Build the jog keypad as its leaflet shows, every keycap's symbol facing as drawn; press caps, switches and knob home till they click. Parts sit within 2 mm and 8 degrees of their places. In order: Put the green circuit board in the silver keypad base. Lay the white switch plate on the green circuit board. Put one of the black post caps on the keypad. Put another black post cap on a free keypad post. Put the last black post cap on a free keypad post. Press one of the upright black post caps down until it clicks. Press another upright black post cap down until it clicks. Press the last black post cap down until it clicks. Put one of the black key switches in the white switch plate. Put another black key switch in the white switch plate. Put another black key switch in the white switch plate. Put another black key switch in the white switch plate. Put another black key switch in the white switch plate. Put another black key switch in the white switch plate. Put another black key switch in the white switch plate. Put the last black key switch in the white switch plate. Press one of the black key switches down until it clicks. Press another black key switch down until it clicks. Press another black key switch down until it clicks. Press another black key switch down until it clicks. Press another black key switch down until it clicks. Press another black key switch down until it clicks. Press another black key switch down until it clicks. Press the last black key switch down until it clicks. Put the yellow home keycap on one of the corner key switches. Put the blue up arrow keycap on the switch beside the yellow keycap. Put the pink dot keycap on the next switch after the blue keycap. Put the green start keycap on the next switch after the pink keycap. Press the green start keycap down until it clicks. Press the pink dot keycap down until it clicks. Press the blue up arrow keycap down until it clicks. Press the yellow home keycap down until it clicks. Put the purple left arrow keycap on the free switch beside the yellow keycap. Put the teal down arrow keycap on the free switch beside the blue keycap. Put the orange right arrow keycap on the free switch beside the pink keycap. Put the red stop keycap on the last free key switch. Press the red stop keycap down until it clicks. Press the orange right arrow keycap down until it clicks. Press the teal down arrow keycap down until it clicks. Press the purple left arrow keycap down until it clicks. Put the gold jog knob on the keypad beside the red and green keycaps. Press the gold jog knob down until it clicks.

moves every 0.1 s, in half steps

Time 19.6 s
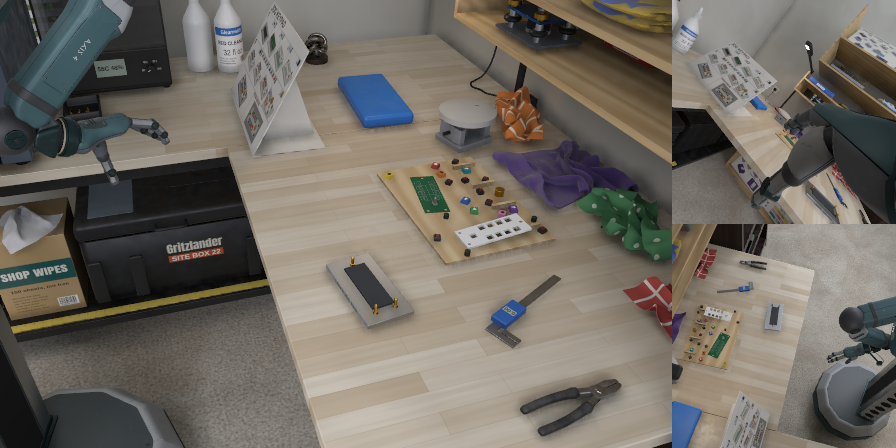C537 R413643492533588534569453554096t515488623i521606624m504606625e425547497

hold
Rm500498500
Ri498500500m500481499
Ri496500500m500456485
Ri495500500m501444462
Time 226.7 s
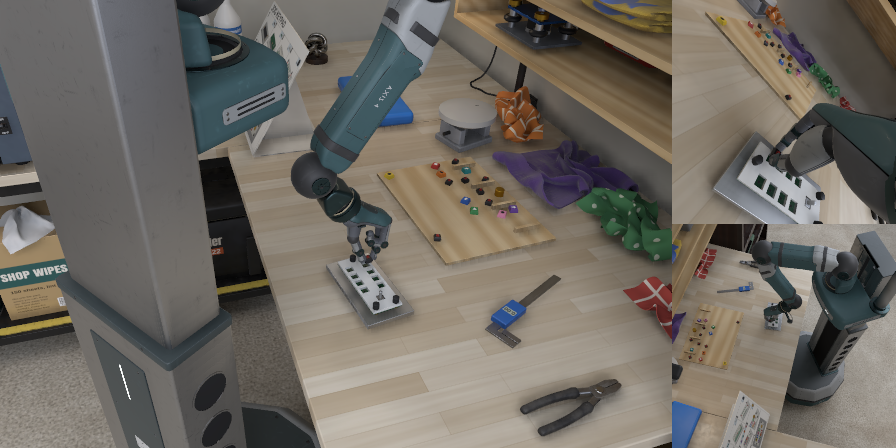C537 R521682467501600496592500539001t516535624i516558626m506545563e538553470

R497504497
hold
hold
hold
R502504500
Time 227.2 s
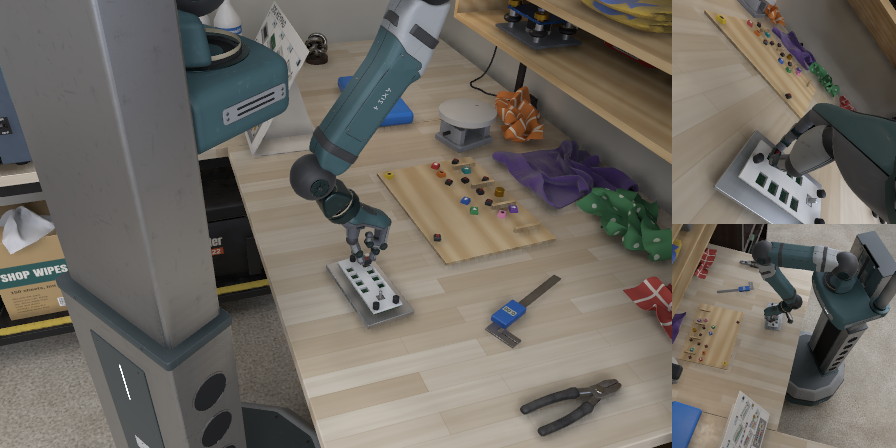C537 R521682467501600496592500539002t516535624i516558626m506545563e538553470

R501508498
R500510498
R500508500
R500508500
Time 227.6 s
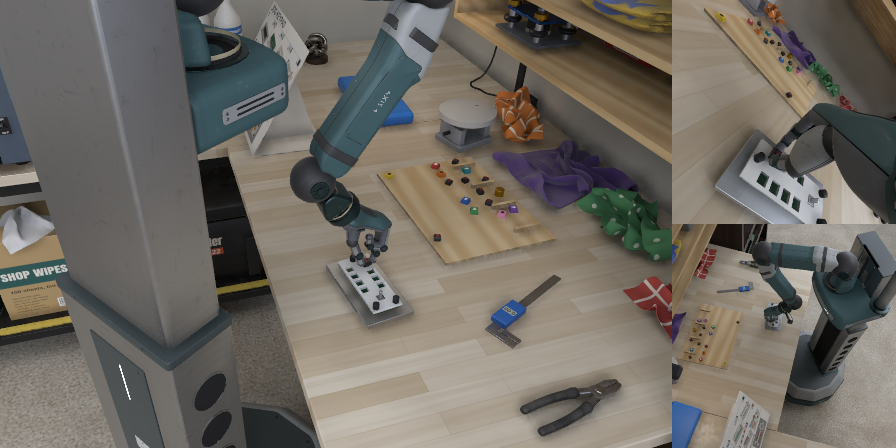C537 R521683467502600496592500539002t516534624i516558626m506545563e538555470

hold
hold
hold
R500508498507510502500
R499508496509516504500
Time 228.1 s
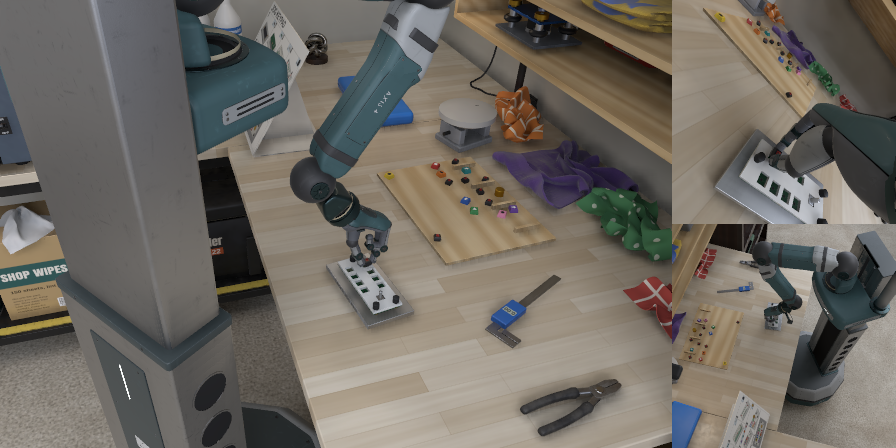C537 R521683467501600497592500538002t516534624i516558626m506545563e538555470

R498508500498496499500
R497508505484472494500
R499508502489482497500
R500508498500504502500
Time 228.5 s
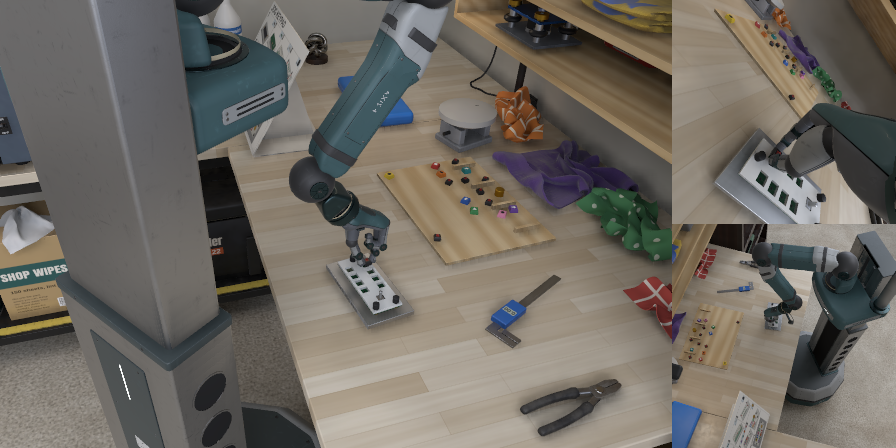C537 R521683467503600494590500543002t516534624i516558626m506545563e538555470

R501508498507512504500
hold
hold
hold
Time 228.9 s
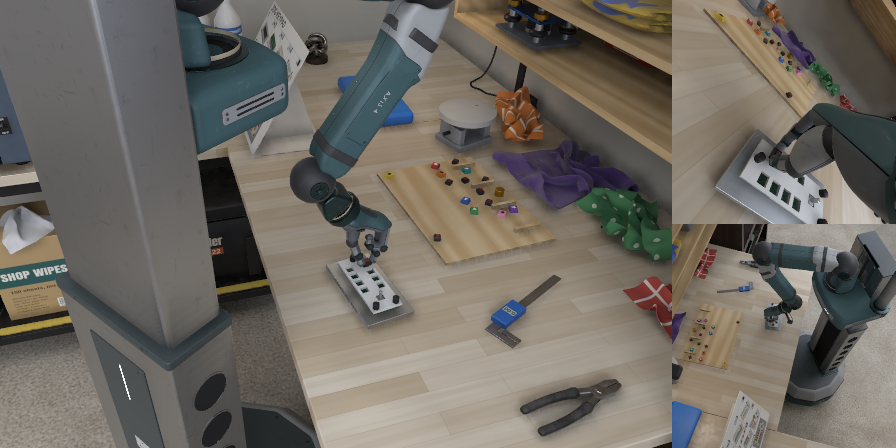C537 R521683467502600497592500538002t515534624i516558626m506545563e538555470

R500502498
R500498498
R500500500
R502502500
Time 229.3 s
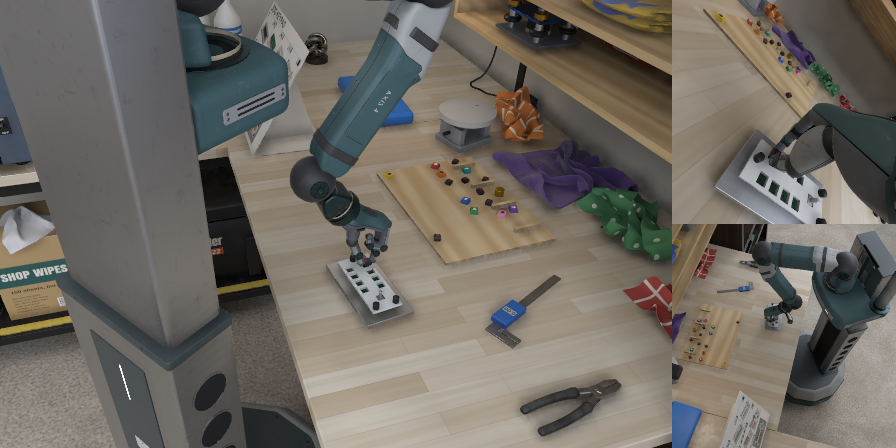C537 R521683467501600497592500538002t516534624i516558626m506545563e538554470

R502504500504508501500
R502506500507512502500
R500508500498496499500
R499508502486478495500
